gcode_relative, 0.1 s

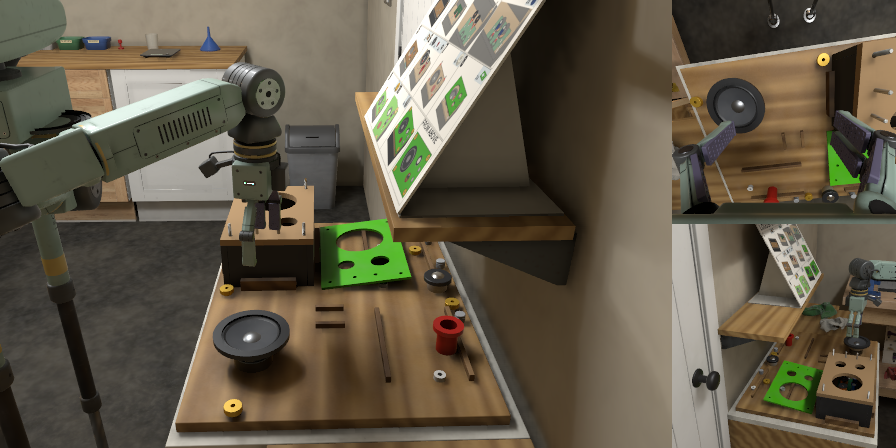R 575 -121 172, -2 0 -100, 13 99 0, 113. Base. Camera 680 -913 590, 2 90 -44, 100 -2 0

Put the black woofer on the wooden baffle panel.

G91 G1 X-1.6 Y-19.1 Z-11.9 A-0.2 B-0.7 C-2.5 S120.0
